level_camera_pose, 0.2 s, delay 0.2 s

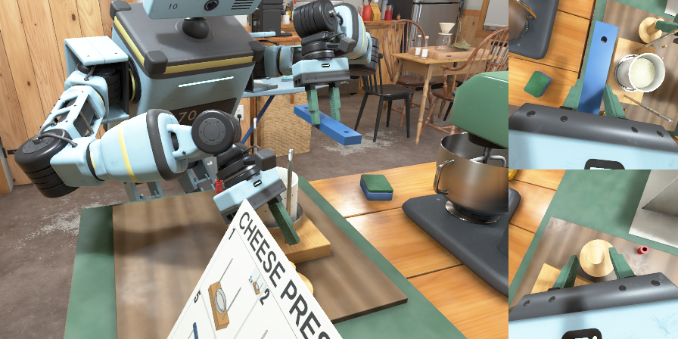R 41 373 511, 48 79 -37, -62 1 -78, 56. L 153 250 799, 12 93 -35, -94 0 -33, 37. Base. Camera 476, 0 42 91, 100 0 0
R510593378548579463438501422056 L538563450512593465406500467037 B500500500

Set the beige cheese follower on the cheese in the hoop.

R511596377549579462438501421056 L538562450512593465406500467027
